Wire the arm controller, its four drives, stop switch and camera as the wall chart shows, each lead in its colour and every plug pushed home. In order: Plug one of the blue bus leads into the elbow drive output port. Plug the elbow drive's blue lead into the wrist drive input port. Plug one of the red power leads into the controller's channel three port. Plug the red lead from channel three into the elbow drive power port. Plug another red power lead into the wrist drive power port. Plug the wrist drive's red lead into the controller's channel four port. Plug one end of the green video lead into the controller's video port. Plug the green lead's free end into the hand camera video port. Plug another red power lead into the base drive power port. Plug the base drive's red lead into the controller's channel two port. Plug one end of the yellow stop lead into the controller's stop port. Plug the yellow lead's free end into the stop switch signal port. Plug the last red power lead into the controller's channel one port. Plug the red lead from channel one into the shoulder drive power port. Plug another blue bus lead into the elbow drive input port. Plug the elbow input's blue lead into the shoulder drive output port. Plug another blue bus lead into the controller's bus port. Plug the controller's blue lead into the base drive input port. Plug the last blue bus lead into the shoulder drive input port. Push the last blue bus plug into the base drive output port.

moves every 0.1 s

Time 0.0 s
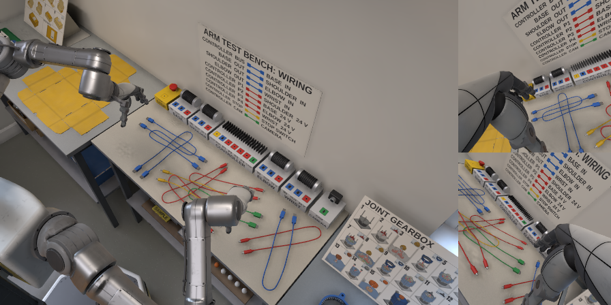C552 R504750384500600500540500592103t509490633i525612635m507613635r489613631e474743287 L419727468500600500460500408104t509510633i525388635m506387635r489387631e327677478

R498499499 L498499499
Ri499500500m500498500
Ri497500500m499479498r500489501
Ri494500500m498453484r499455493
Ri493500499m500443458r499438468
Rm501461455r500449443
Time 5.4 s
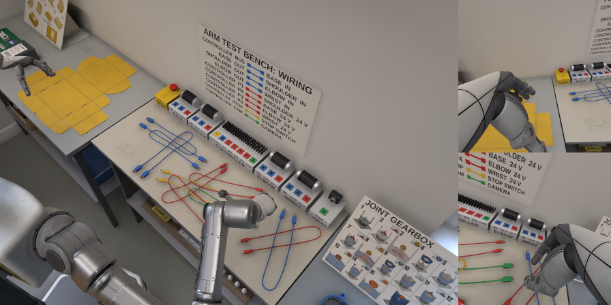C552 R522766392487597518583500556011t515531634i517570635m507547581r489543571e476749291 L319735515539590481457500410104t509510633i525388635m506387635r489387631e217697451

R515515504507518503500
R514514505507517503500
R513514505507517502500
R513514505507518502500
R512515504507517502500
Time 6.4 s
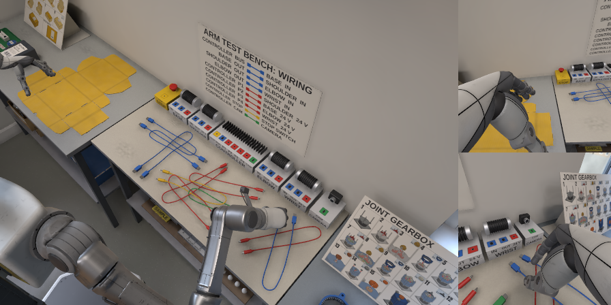C552 R538783399503588547600501493011t515531634i517570635m507547581r489543571e472771302 L319735515539590481457500410104t509510633i525388635m506387635r489387631e217697451

R512520505507517498500e492525518
R512522506507517498500e491525519
R512525506507517498500e490527522
R511527505506516498500
R507525504504511498500
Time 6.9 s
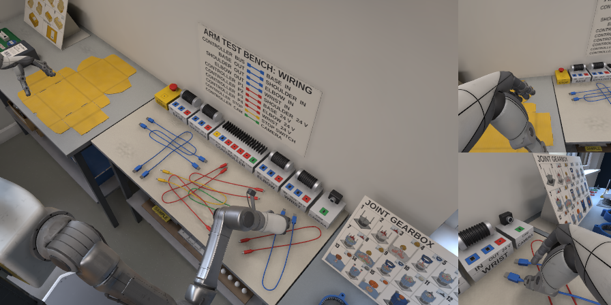C552 R545795402520582554594500465011t515531634i517570635m507547581r489543571e467785313 L319735515539590481457500410104t509510633i525388635m506387635r489387631e217697451

R504521502502505499500
R502512500
R500504499
R499500499
hold
R500500500
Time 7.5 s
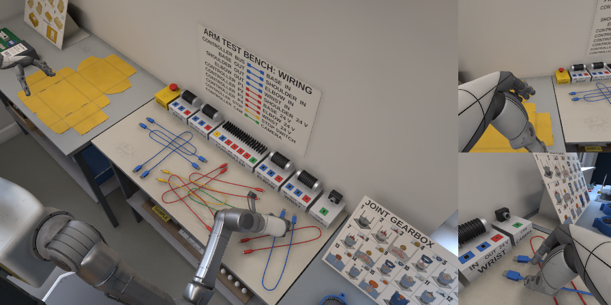C552 R547801403523581554592500461011t515531634i517570635m507547581r489543571e464789315 L319735515539590481457500410104t509510633i525388635m506387635r489387631e217697451

R502503505
R504507511501501501500
R506511515
R507513516501500501500e504502517
R505515513500500501500e503502514
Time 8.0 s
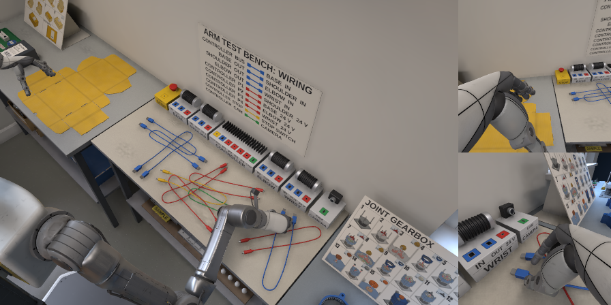C552 R549806410521581555592502461011t515531634i517570635m507547581r489543571e465790322 L319735515539590481457500410104t509510633i525388635m506387635r489387631e217697451

R503514508e500503511
R501511504
R501507501
R500504500
hold
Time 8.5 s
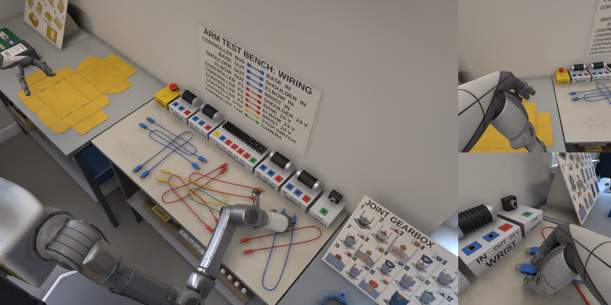C552 R550812412521581555592502461011t515531634i517570635m507547581r489543571e465792325 L319735514539590481457500410104t509510633i525388635m506387635r489387631e217697451

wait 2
Rt500503500i499499500
R500501499501500501500t501504500i500497500
hold
Rt500504500i500497500
Rt501503500i500497500
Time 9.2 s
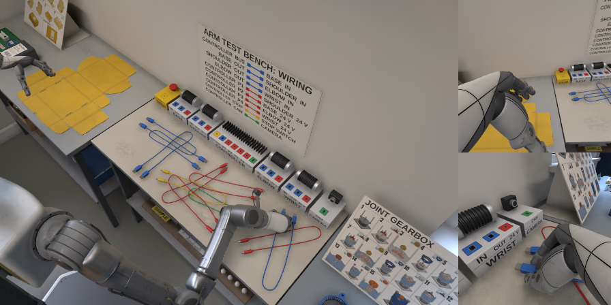C552 R550812412521580556592503461005t516535634i517568635m507547581r489543571e465792325 L319735515539590481457500410104t509510633i525388635m506387635r489387631e217697451

Rt501503500
Rt500504500i500496500
R500499499t500506498i500494498m500500499
R500494499t502519493i503481493m500500497r500500497
R500485500t503529487i505471487m500500496
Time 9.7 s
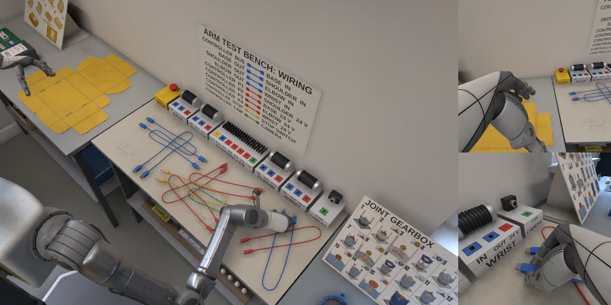C552 R550811412521581555592503461001t517538634i517566635m507547579r489543570e465792325 L319735515539590481457500410104t509510633i525388635m506387635r489387631e217697451

R499475501498499501500t502521492i504479492r500500497
R498470502496497502500t501513495i502486495m500500497r500500497
R499471504492493503500t501515495i501484494m500500497r500500497e523476503
R499472506487490504500t501515495m500500497r500500497e528469505
R499475506485488504500t502519493i502481493m500500497r500501497e527468508
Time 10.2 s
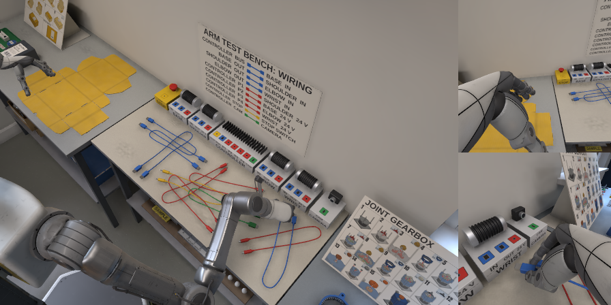C552 R550797414513588547595503469001t517539634i518565635m507547574r489544565e475781326 L319735515539590481457500410104t509510633i525388635m506387635r489387631e217697451

R499477507485488504500t502523491i503478491m500500497r500501497e524469511
R498479508485488503500t503526489i504474489m500500497r500501497
R497480509486488502500t503529487i505471487m500500497r500501498
R496482511486488502500t504532484i506468484m500501497
R496484512485488502500t503529487i504471486r500501499
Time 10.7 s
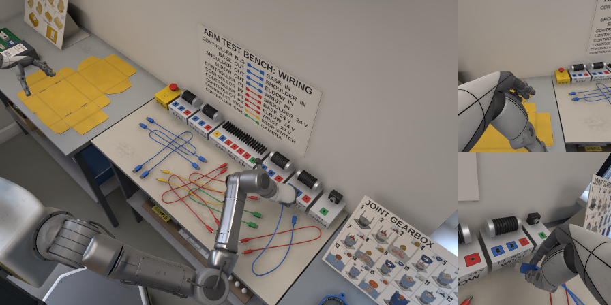C552 R548787418500598522600502491001t517539633i518565635m507548569r489545561e486766333 L319735515539590481457500410104t509510633i525388635m506387635r489387631e217697451

R495485512485489501500t503530486i505470485r500501499
R495486513485489499500t503528487i505471486m500501499
R494489514485488499500t503525489i504474488r500501499
R493490515486488499500t502517494i502482493m500501499
R493492515486488497500t501513496i501486495m500500499
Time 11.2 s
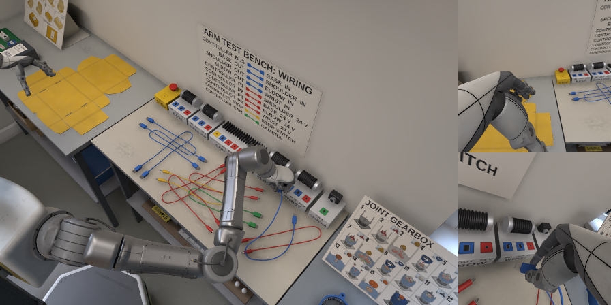C552 R546781424498600495599502510001t517539633i517565635m507549567r489547560e491756345 L319735515539590481457500410104t509510633i525388635m506387635r489387631e217697451

R493493516486488496500t501513495
R493495516486489496500t501514495
R492496516486488496500t501514495m500500501
R492497516487488495500t501514495
R492498516487489495500t501514495
